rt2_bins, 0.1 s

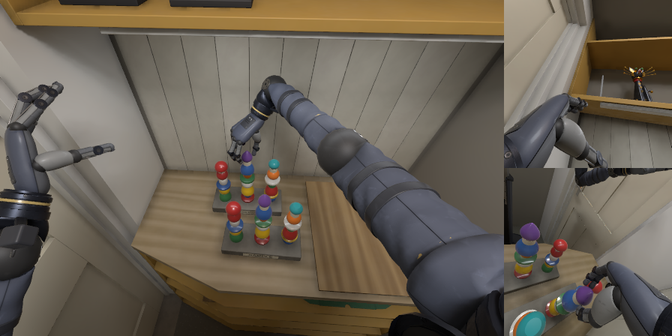R 648 -135 271, 0 0 -100, -32 95 0, 41, tips 15 19 124, 24 74 125, 7 75 125, -10 41 66, -21 39 59. L 517 184 553, 72 -69 -3, -41 -39 -82, 96, tips 15 12 123, 21 -106 124, 4 -106 125, -13 -107 122, -28 -104 102. Camera 127 -18 787, 66 -17 -73, -25 -97 0

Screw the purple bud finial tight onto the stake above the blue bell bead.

0 128 128 128 128 128 128 160 128 131 128 128 125 128 128 125 128 128 128 128 128 128 128 128 128 128 128 128 128 0 128 128 128 128 128 128 128 128 128 128 128 128 128 128 128
